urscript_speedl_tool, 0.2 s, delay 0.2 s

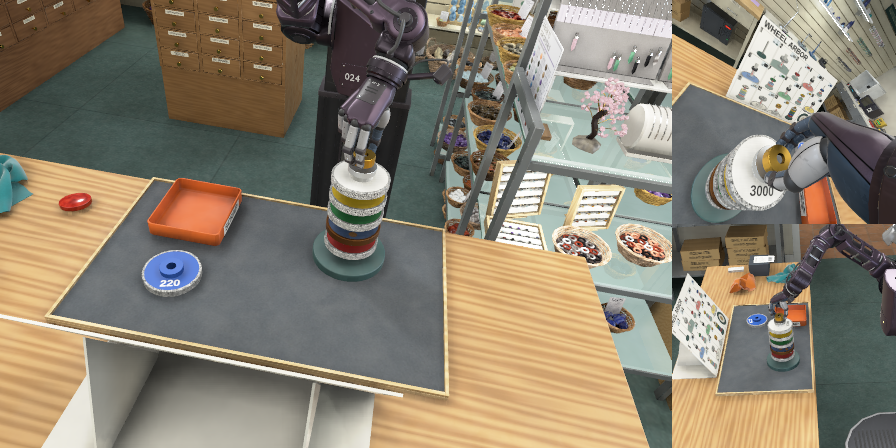R 88 421 653, 0 100 0, -58 0 -82, 32, tips 13 17 105, 20 61 106, 6 61 106, -9 34 55, -18 33 50. Base. Camera 661, 6 66 75, 100 -10 0

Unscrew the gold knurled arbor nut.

speedl(in_tool([0.002, 0.001, 0.001, 0.00, 0.00, -1.04]), a=5)
rq_move(210)
set_thumb([0.004, 0.062, -0.016])
set_index([-0.004, -0.024, -0.008])
set_middle([0.001, -0.009, -0.010])
set_ring([0.002, 0.002, -0.010])
set_little([0.004, 0.000, -0.011])
set_base([0.000, 0.000, 0.00])
